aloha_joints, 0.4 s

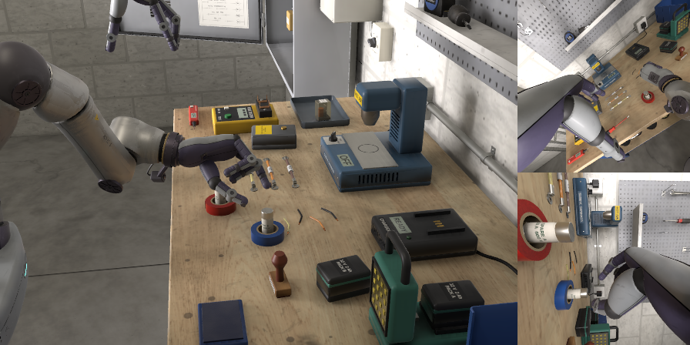R joints -27 40 122 -131 72 94, 604 -78 93, 55 -65 -52, 84 43 34, 18, tips 17 23 136, 25 80 138, 5 34 94, -11 29 84. L joints -37 1 94 -36 66 34, 429 175 311, 0 0 -100, -99 11 0, 106, tips 17 12 136, 28 -115 137, 6 -116 138, -18 -116 134. Camera 461 -1052 615, 14 88 -44, 98 -17 -3
[-0.653, 0.023, 1.635, -0.623, 1.146, 0.591, 1.00, 0.017, 0.012, 0.136, 0.028, -0.115, 0.137, 0.006, -0.116, 0.138, -0.018, -0.116, 0.134, -0.479, 0.703, 2.130, -2.288, 1.256, 1.643, 0.17, 0.017, 0.023, 0.136, 0.025, 0.080, 0.138, 0.005, 0.034, 0.094, -0.011, 0.029, 0.084]

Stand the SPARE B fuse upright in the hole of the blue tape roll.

[-0.653, 0.023, 1.635, -0.623, 1.145, 0.591, 1.00, 0.017, 0.012, 0.136, 0.028, -0.115, 0.137, 0.005, -0.116, 0.138, -0.018, -0.116, 0.134, -0.587, 0.640, 2.113, -2.156, 1.237, 1.552, 0.38, 0.017, 0.009, 0.136, 0.026, 0.094, 0.138, 0.005, 0.036, 0.098, -0.011, 0.031, 0.088]
